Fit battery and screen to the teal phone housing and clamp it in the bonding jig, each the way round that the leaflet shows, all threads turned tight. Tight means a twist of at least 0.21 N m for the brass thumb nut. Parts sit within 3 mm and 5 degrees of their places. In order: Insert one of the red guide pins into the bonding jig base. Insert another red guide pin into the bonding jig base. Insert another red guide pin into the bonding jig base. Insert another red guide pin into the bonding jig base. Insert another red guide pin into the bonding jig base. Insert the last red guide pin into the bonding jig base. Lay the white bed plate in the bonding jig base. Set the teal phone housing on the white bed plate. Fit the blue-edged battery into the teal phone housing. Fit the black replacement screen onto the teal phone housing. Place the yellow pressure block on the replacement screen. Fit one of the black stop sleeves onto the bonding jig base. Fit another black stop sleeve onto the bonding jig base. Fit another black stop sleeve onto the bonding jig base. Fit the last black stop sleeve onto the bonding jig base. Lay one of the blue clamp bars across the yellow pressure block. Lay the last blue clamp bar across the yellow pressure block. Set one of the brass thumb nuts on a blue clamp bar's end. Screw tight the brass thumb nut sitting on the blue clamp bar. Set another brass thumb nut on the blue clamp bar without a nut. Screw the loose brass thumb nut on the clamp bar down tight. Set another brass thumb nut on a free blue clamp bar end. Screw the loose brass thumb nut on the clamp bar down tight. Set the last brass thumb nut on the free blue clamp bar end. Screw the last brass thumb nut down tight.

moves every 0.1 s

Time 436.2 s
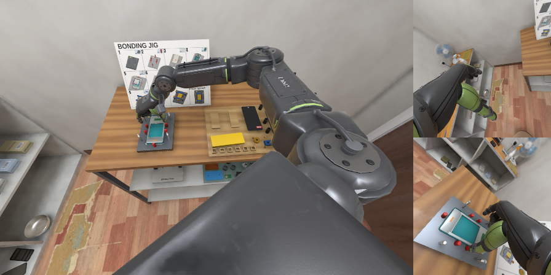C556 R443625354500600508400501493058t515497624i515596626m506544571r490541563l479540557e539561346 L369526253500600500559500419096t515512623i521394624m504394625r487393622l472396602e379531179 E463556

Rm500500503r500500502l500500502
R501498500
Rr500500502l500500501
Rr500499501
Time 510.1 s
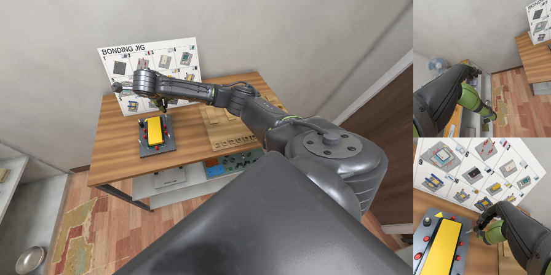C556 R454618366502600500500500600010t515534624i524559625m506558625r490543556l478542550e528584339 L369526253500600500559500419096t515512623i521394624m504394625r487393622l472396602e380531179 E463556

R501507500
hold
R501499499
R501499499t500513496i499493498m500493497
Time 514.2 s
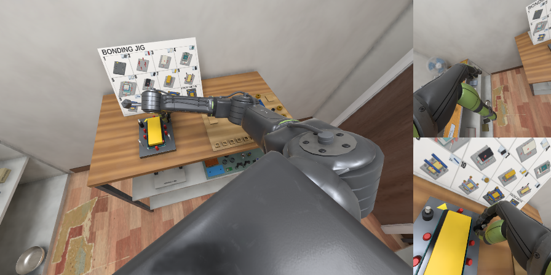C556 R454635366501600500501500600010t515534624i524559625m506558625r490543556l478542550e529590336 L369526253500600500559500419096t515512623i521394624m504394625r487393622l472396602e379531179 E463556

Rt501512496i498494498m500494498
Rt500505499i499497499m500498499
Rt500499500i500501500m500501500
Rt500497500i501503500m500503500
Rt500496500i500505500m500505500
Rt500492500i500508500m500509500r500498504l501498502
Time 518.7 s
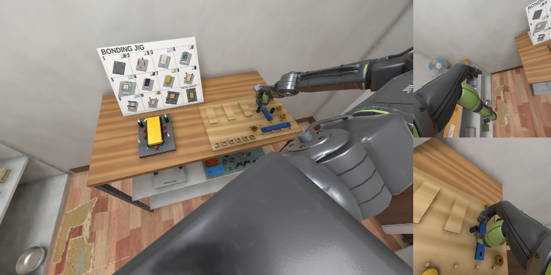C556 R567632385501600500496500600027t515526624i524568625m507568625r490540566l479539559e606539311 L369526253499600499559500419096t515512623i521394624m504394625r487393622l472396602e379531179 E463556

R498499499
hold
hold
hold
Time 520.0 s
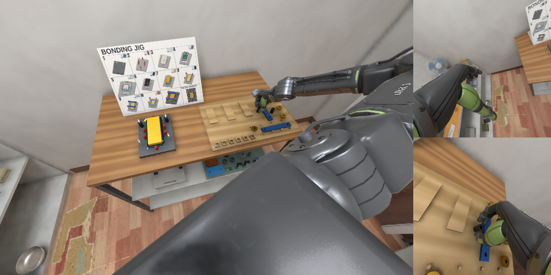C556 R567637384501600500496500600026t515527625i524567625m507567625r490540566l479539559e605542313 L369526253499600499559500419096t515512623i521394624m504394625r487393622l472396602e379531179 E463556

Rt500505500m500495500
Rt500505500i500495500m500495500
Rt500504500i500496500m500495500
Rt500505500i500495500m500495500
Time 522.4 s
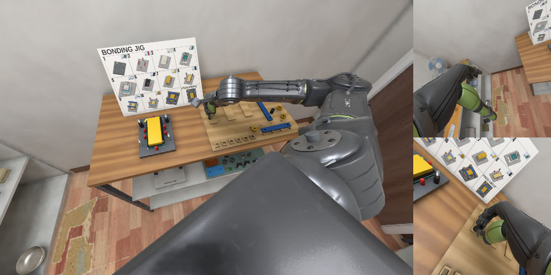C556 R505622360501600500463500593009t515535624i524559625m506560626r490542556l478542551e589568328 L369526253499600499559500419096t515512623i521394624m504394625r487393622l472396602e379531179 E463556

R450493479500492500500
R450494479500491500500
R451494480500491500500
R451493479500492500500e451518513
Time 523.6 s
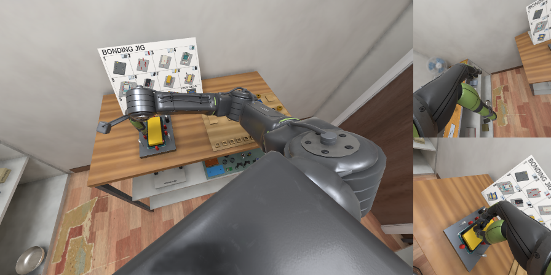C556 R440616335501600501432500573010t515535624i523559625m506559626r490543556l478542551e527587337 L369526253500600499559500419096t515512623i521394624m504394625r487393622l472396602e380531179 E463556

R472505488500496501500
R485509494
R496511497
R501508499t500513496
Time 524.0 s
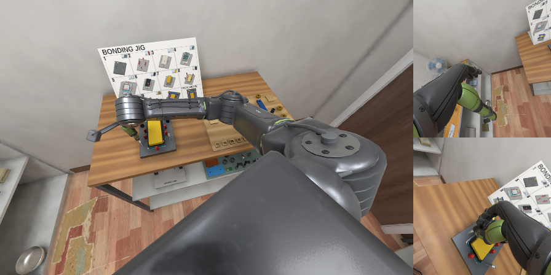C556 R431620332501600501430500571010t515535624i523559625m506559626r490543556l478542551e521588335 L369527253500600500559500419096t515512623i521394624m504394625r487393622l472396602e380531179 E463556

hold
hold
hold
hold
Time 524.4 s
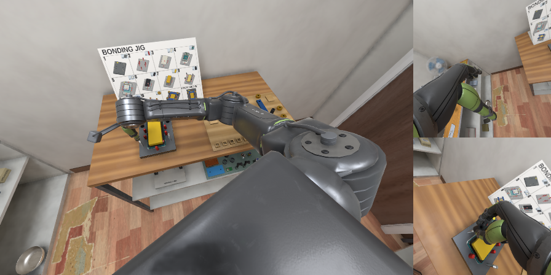C556 R431621332500600500430500571010t515534624i523559625m506559626r490543556l478542551e521588335 L369526253499600500559500419096t515512623i521394624m504394625r487393622l472396602e380531179 E463556

hold
R503498501
hold
R502499500
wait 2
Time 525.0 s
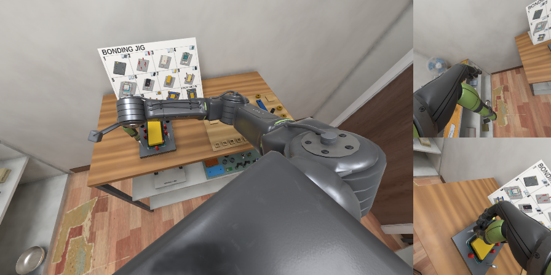C556 R432621332500600501430500571010t515534624i523559625m506559626r490543556l478542551e521588335 L369526253500600500559500419096t515512623i521394624m504394625r487393622l472396602e380531179 E463556

R501500500
R501503499
R502504499
R502503500
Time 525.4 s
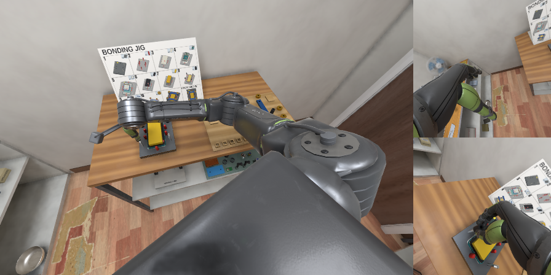C556 R432622332500600501430500571010t515534624i523559625m506559626r490543556l478542551e521589334 L369526253500600500559500419096t515512623i521394624m504394625r487393622l472396602e380531179 E463556

R501501500
R501501500
R501501499
hold
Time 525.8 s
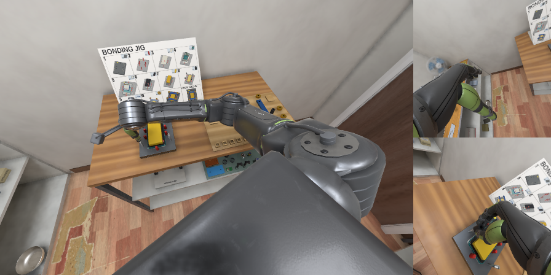C556 R432623332500600501430500571010t515534624i523559625m506559626r490543556l478542551e522590334 L369526253500600500559500419096t515512623i521394624m504394625r487393622l472396602e380531179 E463556

R501500500
R501501500
R502502500
R502503499
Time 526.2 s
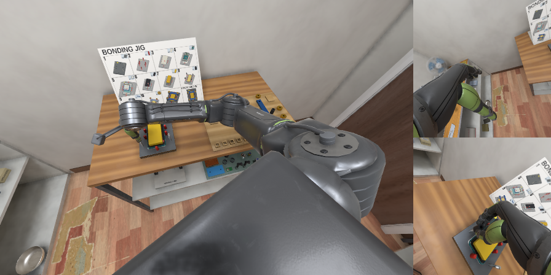C556 R432624332500600500430500571010t515534624i523559625m506559626r490543556l478542551e522590334 L369526253500600500559500419096t515512623i521394624m504394625r487393622l472396602e380531179 E463556

R501504500
R501505500
R502505500
R502505500
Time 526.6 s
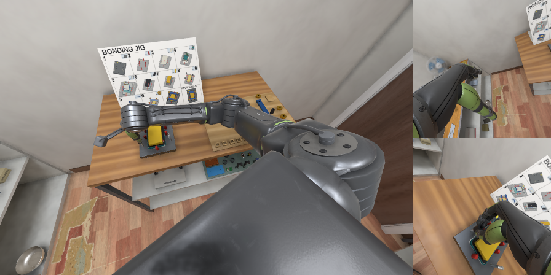C556 R432627332500600501430500571010t515534624i523559625m506559626r490543556l478542551e522591334 L369526253500600500559500419096t515512623i521394624m504394625r487393622l472396602e380531179 E463556

R501505500
R501505499
R501504499
R501504500
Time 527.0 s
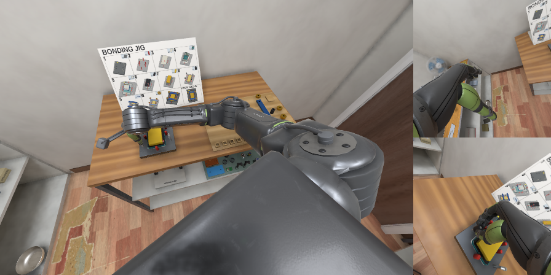C556 R432629332500600500430500571010t515534624i523559625m506559626r490543556l478542551e523592333 L369526253500600500559500419096t515512623i521394624m504394625r487393622l472396602e380531179 E463556

R501505500
R502505500
R501504500
R501504500
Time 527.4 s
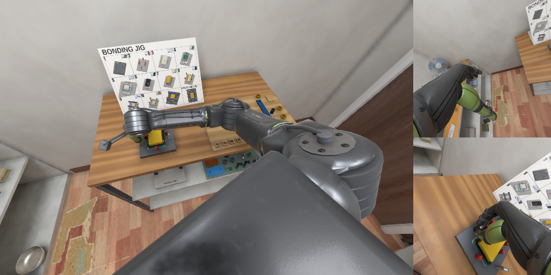C556 R432632332500600501430500571010t515534624i523559625m506559626r490543556l478542551e523593332 L369526253500600500559500419096t515512623i521394624m504394625r487393622l472396602e380531179 E463556

R501505499
R502505500
R501505500
R501505500
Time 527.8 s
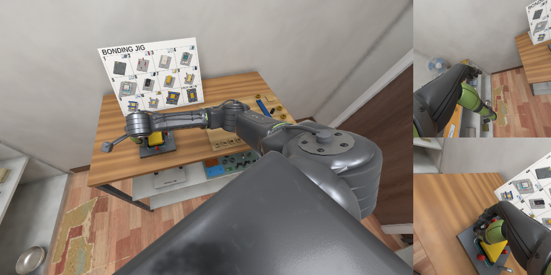C556 R432634332501600500430500571010t515534624i523559625m506559626r490543556l478542551e523594332 L369526253500600500559500419096t515512623i521394624m504394625r487393622l472396602e380531179 E463556

R501503499
R501501500
hold
hold
Rt500512497i499495498m500493497
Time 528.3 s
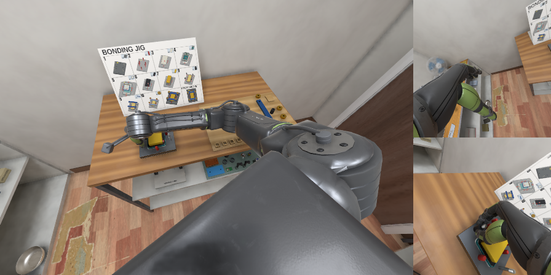C556 R432635332500600501430500571010t515534624i523558625m506559626r490543556l478542551e523595332 L369526253500600500559500419096t515512623i521394624m504394625r487393622l472396602e379531179 E463556

Rt500505499i500498499m500497499
Rt500499500i500501500m500501500
Rt500498499i500503500m500503500
Rt500496499i500505500m500505500
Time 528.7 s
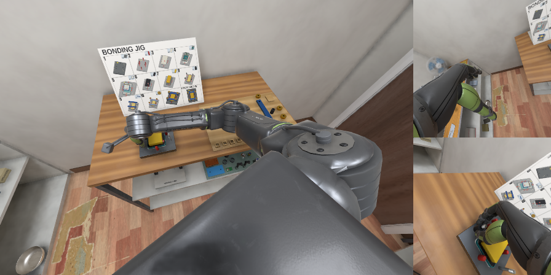C556 R432635332500600501430500571012t515532625i524559625m506560626r490543556l478542551e523595331 L369526253500600500559500419096t515512623i521394624m504394625r487393622l472396602e380531179 E463556

Rt500493500i500508500m500509500r500498504l500499503
Rm500507500
Rt500497500i500504500m500504500r500498507l501498506
Rr500500504l500499504
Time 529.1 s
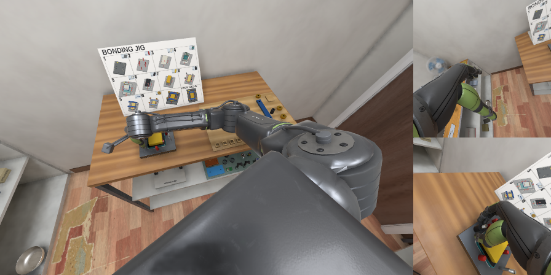C556 R432635332500600501430500571027t515526624i524567625m507568626r490541560l478540554e523595331 L369526253500600499559500419096t515512623i521394624m504394625r487393622l472396602e380531179 E463556

Rm500499500r500500504l500500503
R502498500r500500502l500500502
R502489500r500500502
R502478500r500500502e496489506
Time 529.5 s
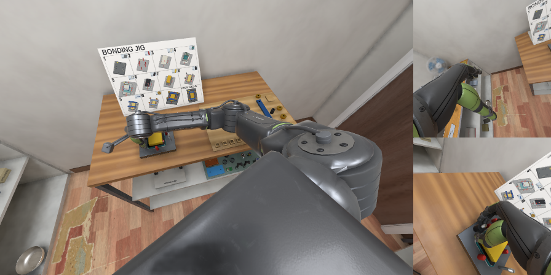C556 R432634332500600500430500571026t515526624i524567625m506567625r490541564l478540558e523594332 L369526253500600500559500419096t515512623i521394624m504394625r487393622l472396602e380531179 E463556

R511472503500501499500l501500501
R524473507500503499500r500499501
R538481512500506500500r500499501
R547491516500509500500l500499501
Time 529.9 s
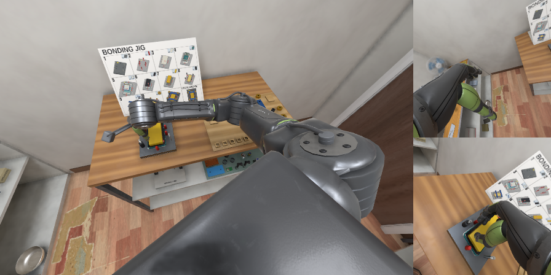C556 R441623335501600501433500574026t515526624i524567625m506567625r490541566l479540559e530590336 L369527253500600500559500419096t515512623i521394624m504394625r487393622l472396602e380531179 E463556

R551498517500510500500
R551499517500510500500e546494504
R551500516500509500500e547491502
R551500517500509500500e547490499
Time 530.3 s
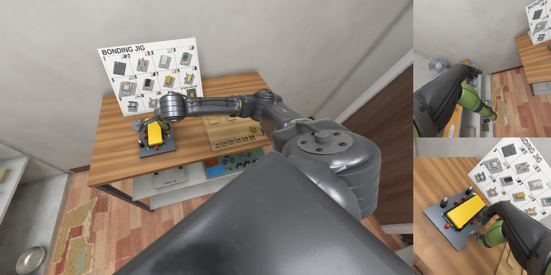C556 R460623341501600501443499582026t515526624i524567625m506567625r490540566l478539560e550588337 L369526253500600500559500419096t515512623i521394624m504394625r487393622l472396602e379531179 E463556

R551501517500510500500e547489496
R551501517500510500500
R551501517499510499500
R550501517499510499500
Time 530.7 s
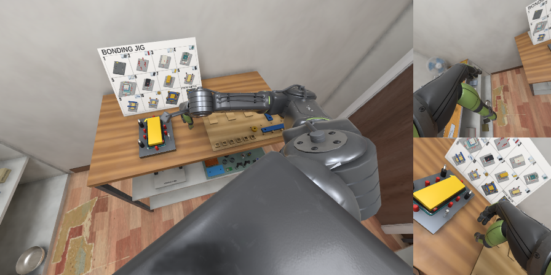C556 R484623349501600500457500591026t515526624i524567625m506567625r490540566l478539560e570582334 L369526253500600500559500419096t515512623i521394624m504394625r487393622l472396602e379531179 E463556

R550501517500510500500
R551501517500509500500
R551501517500509500500
R551500517500510500500
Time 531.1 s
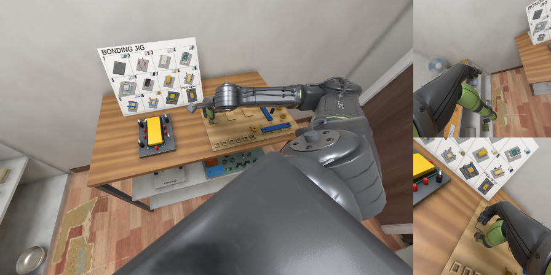C556 R506624357501600500471500596026t515526624i524567625m506567625r490540566l478539560e589570327 L369526253500600500559500419096t515512623i521394624m504394625r487393622l472396602e379531179 E463556

R550501516500510500500
R550501516501510500500
R550500516500510500500
R551500517500510500500
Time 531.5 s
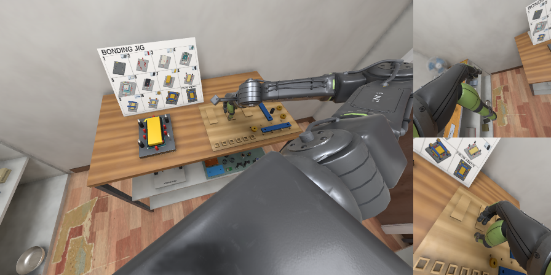C556 R525624363501600501484500599026t515526624i524567625m506567625r490540566l478539560e601553319 L369526253499600499559500419096t515512623i521394624m504394625r487393622l472396602e379531179 E463556

R551501517500509499500
R550501516500509499500
R550500517500510500500e508476484
R550501517500510500500
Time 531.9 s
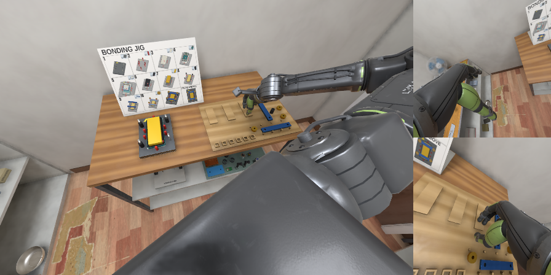C556 R549625371501600500500500600026t515526624i524567625m506567625r490540566l478539560e606539312 L369526253499600499559500419096t515512623i521394624m504394625r487393622l472396602e379531179 E463556

R550501517500510500500
R550502516500510500500
R547503515501509500500
R544504514500509499500
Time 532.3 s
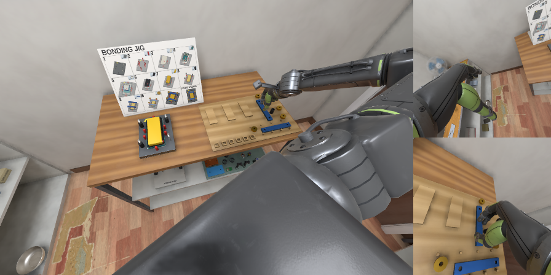C556 R568626378501600500513500599026t515526624i524567625m506567625r490540566l478539560e607533307 L369526253499600499559500419096t515512623i521394624m504394625r487393622l472396602e379531179 E463556

R538506512500507499500
R530508510500505500500
R518510506
R507511502
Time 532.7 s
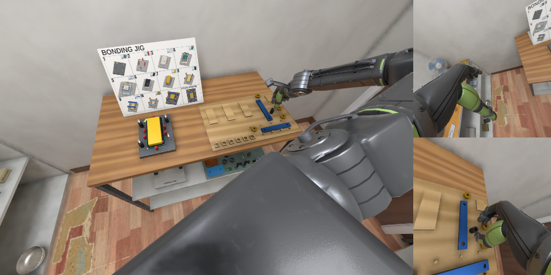C556 R584630383501600500522500598026t515526624i524567625m506567625r490540566l478539560e607533308 L369526253499600499559500419096t515512623i521394624m504394625r487393622l472396602e379531179 E463556

R502507500
hold
hold
R499499499
hold
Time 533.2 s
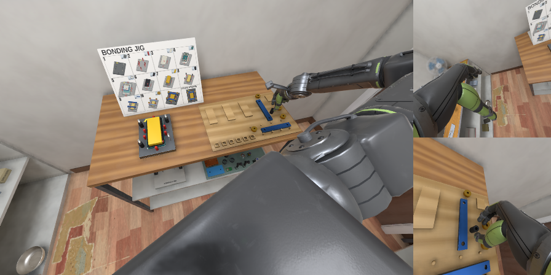C556 R584632383501600500522500598026t515526624i524567625m506567625r490540566l478539560e607535308 L369526253499600499559500419096t515512623i521394624m504394625r487393622l472396602e379531179 E463556

R499500499
R498500499
hold
hold
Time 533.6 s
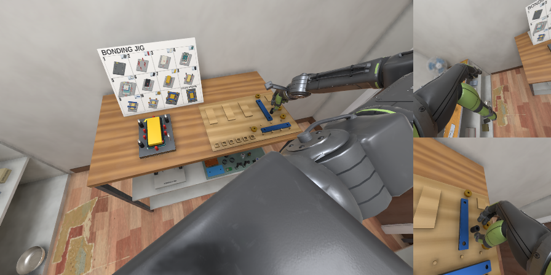C556 R584632383501600500522500598026t515526624i524567625m506567625r490540566l478539560e607535308 L369526253499600499559500419096t515512623i521394624m504394625r487393622l472396602e379531179 E463556

R499504500
R500510500
R500511500
R500509500
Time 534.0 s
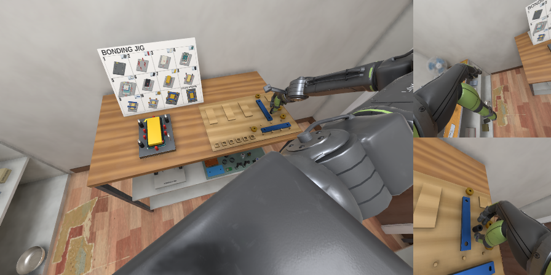C556 R584636383501600500522500598026t515526624i524567625m506567625r490540566l478539560e606537310 L369526253499600499559500419096t515512623i521394624m504394625r487393622l472396602e379531179 E463556

hold
R500501499
hold
hold
Rt500504500i500496500m500495500
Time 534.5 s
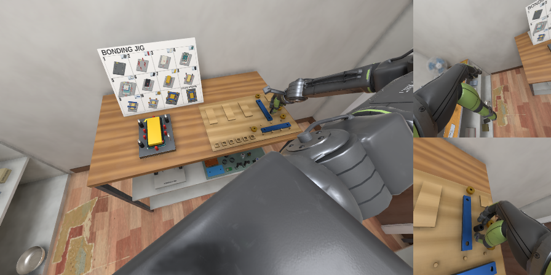C556 R584637383501600500522500598026t515526624i524567625m506567625r490540566l478539560e606538310 L369526253499600499559500419096t515512623i521394624m504394625r487393622l472396602e379531179 E463556

hold
Rm500494499
Rt500504500i500496500m500494499
Ri500496500m500495500
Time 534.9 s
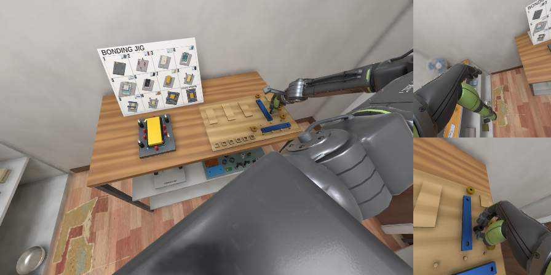C556 R584637383501600500522500598015t515531624i524562625m507560625r490540566l478539560e606538310 L369526253499600499559500419096t515512623i521394624m504394625r487393622l472396602e379531179 E463556

Rt500503500i500496500m500496500
Rt500499500i500496500m500501500
Ri500496500
Ri500496500
